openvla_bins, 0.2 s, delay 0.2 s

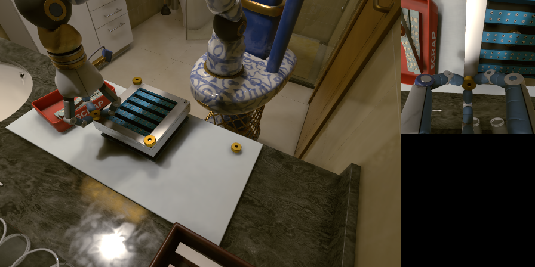R -252 -41 540, -4 64 77, 58 64 -50, 22, tips 0 -17 133, 18 9 132, -16 9 132. Camera 481, 4 -64 -77

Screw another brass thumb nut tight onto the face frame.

128 128 128 125 182 193 13 128 128 128 128 128 128 128 128 128
